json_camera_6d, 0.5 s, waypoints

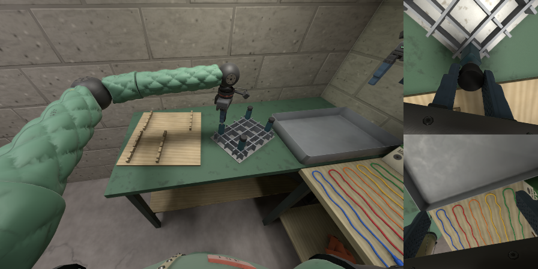R 691 -197 506, 0 72 69, 100 -2 2, 110. L 105 -81 680, 1 72 69, -39 64 -66, 29. Base. Head -2 43. Camera 563, 0 -72 -69
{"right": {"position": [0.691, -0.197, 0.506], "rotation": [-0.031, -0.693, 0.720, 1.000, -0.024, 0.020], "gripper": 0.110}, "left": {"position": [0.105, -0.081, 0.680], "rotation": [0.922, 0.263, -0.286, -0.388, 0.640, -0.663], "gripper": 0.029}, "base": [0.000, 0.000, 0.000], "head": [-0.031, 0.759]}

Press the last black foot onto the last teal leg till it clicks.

{"right": {"position": [0.691, -0.197, 0.506], "rotation": [-0.031, -0.692, 0.721, 1.000, -0.024, 0.019], "gripper": 0.110}, "left": {"position": [0.105, -0.064, 0.697], "rotation": [0.922, 0.263, -0.286, -0.388, 0.639, -0.664], "gripper": 0.000}, "base": [0.000, 0.000, 0.000], "head": [-0.031, 0.759]}
